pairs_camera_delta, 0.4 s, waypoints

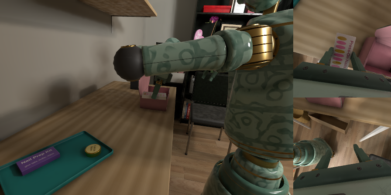R 417 -134 1038, -50 85 16, -26 -33 91, 70. L 37 -16 696, -31 89 34, 10 -32 94, 54. Base. Camera 1109, 5 -94 -34

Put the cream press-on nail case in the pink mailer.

R: position x=+0 y=+0 z=+0 rotation rx=+0.0 ry=+0.0 rz=+0.1 | L: position x=+37 y=-45 z=+148 rotation rx=-0.1 ry=+4.9 rz=+1.5 grip=-4 | base forward=+0 left=+0 turn_left=+0.0
